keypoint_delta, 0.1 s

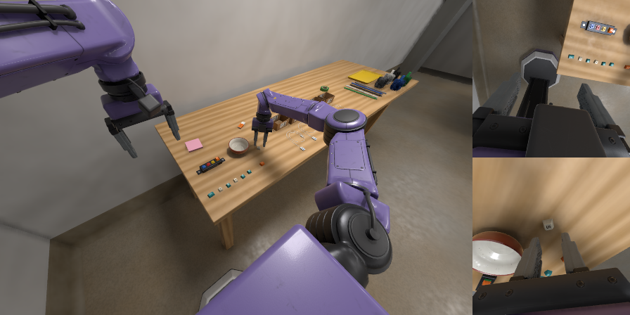R 118 539 580, -4 97 -26, 99 0 -16, 34. L -198 260 284, 0 100 0, 81 0 58, 94. Camera 585, 0 74 67, 100 0 0

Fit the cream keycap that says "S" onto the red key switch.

R500504500 L500500500
